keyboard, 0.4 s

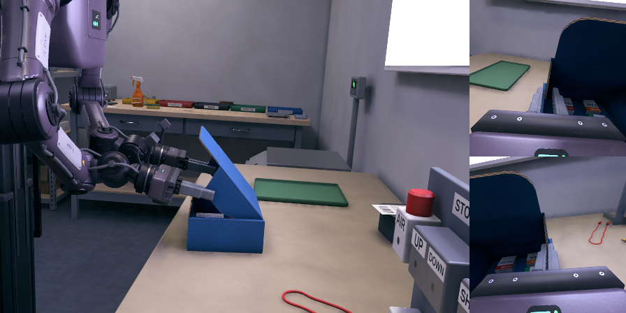R -41 280 967, 98 20 1, 0 4 -100, 2. L -48 278 1192, 98 20 6, 7 -3 -100, 18. Base. Camera 408, 1 20 98, 100 -6 0

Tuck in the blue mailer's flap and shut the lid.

R> x1 L> a31 r9 w1 i1 e1 j1 z42
